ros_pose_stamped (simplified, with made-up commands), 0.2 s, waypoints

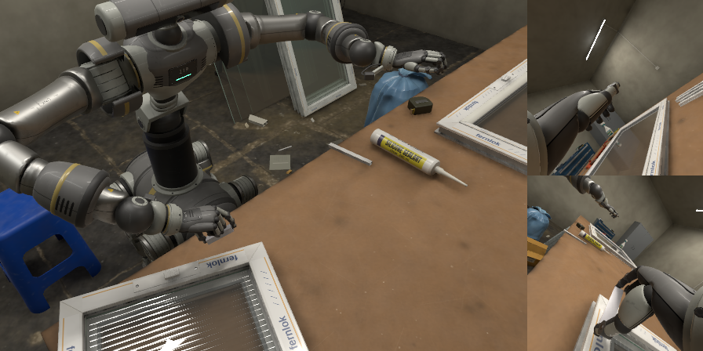R 623 -183 910, 13 36 -92, 40 83 38, 43, tips 14 1 105, 12 74 105, 5 38 53, -8 35 47, -19 35 42. L 698 490 1048, 67 32 -67, -61 -28 -74, 0, tips 54 -80 67, 19 -67 88, 4 -71 93, -11 -66 89, -27 -58 77. Camera 1191 -485 1621, -60 46 -66, 65 76 -6
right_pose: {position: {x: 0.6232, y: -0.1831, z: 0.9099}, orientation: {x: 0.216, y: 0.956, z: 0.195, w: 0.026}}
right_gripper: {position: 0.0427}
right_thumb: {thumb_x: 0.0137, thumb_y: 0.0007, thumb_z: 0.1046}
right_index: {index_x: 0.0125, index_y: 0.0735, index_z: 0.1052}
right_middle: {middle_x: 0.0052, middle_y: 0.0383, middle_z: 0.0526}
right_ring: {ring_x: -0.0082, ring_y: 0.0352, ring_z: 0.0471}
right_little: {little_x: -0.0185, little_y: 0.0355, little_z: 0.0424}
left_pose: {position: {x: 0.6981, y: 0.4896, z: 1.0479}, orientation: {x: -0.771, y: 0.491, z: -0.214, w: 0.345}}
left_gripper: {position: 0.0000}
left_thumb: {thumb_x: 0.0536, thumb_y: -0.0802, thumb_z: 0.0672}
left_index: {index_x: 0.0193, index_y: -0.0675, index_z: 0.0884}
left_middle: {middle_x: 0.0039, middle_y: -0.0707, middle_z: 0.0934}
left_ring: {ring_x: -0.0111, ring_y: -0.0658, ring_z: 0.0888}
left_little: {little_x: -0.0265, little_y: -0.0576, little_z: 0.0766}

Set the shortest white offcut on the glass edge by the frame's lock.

right_pose: {position: {x: 0.6274, y: -0.2358, z: 0.9104}, orientation: {x: 0.205, y: 0.969, z: 0.139, w: -0.022}}
right_gripper: {position: 0.0276}
right_thumb: {thumb_x: 0.0147, thumb_y: 0.0216, thumb_z: 0.1043}
right_index: {index_x: 0.0137, index_y: 0.0542, index_z: 0.1042}
right_middle: {middle_x: 0.0053, middle_y: 0.0383, middle_z: 0.0525}
right_ring: {ring_x: -0.0083, ring_y: 0.0344, ring_z: 0.0480}
right_little: {little_x: -0.0183, little_y: 0.0355, little_z: 0.0422}
left_pose: {position: {x: 0.6984, y: 0.4898, z: 1.0475}, orientation: {x: -0.771, y: 0.491, z: -0.214, w: 0.344}}
left_thumb: {thumb_x: 0.0534, thumb_y: -0.0807, thumb_z: 0.0671}
left_index: {index_x: 0.0193, index_y: -0.0677, index_z: 0.0886}
left_middle: {middle_x: 0.0039, middle_y: -0.0708, middle_z: 0.0934}
left_ring: {ring_x: -0.0111, ring_y: -0.0657, ring_z: 0.0892}
left_little: {little_x: -0.0266, little_y: -0.0580, little_z: 0.0771}
